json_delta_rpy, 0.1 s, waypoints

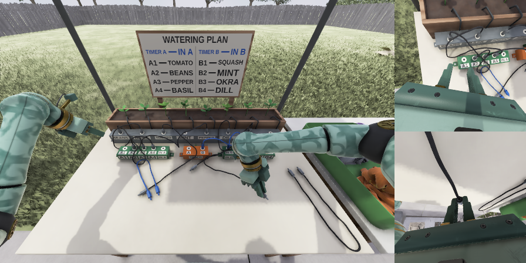R 367 -242 70, -39 -39 -83, 70 -72 1, 13. L 558 418 196, 46 -16 -87, -34 -94 -1, 34. Base. Head 0 43. Camera 159 0 573, 73 0 -68, 0 -100 0

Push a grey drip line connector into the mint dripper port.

{"right": {"position": {"x": 62.8, "y": 64.3, "z": 77.3}, "rotation": {"roll": 14.7, "pitch": -14.3, "yaw": -10.6}, "grip": 0.00}, "left": {"position": {"x": -0.2, "y": -0.3, "z": 0.0}, "rotation": {"roll": 0.3, "pitch": -0.2, "yaw": -0.3}}, "base": {"forward": 0.3, "left": -0.2, "turn_left": 0.0}, "head": {"pan": -0.4, "tilt": 0.1}}
